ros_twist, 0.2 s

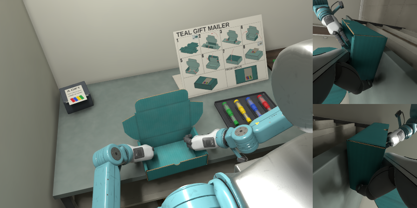R 496 62 886, 82 -1 -58, 2 100 0, 14, tips 16 33 123, 21 64 125, 4 60 126. L 499 266 867, 62 -3 -78, 4 100 0, 4, tips 12 -36 123, 20 -56 122, 4 -55 125. Base. Camera -122 323 1666, 73 -15 -67, -27 -96 -7

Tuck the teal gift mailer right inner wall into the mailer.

right_twist: {linear: {x: -0.001, y: 0.000, z: 0.005}, angular: {x: 0.00, y: 0.00, z: 0.00}}
right_gripper: {position: 0.000}
right_thumb: {thumb_x: 0.000, thumb_y: 0.000, thumb_z: 0.000}
right_index: {index_x: 0.000, index_y: 0.000, index_z: 0.000}
right_middle: {middle_x: 0.000, middle_y: 0.000, middle_z: 0.000}
left_twist: {linear: {x: 0.000, y: 0.000, z: 0.000}, angular: {x: 0.00, y: 0.00, z: 0.00}}
left_gripper: {position: 0.000}
left_thumb: {thumb_x: 0.000, thumb_y: 0.000, thumb_z: 0.000}
left_index: {index_x: 0.000, index_y: 0.000, index_z: 0.000}
left_middle: {middle_x: 0.000, middle_y: 0.000, middle_z: 0.000}
cmd_vel: {linear: {x: 0.000, y: 0.000}, angular: {z: 0.00}}
